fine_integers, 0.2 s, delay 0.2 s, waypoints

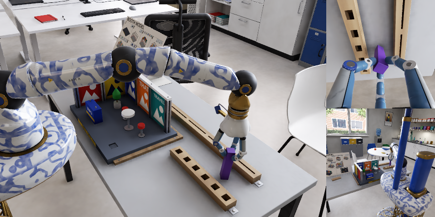R 621 -334 110, 0 0 -100, 82 -57 0, 25, tips 0 -20 145, 18 9 146, -18 10 146. Base. Camera 42 -822 735, 46 71 -54, 85 -53 2
62082,-33365,11031,27794,14577,43,2472,0,-1964,14536,1843,936,14592,-1841,959,14585,0,0,0

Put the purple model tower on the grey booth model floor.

61888,-33181,12590,27793,14577,43,558,0,-836,14009,-173,304,13611,84,159,13610,-41,-17,0
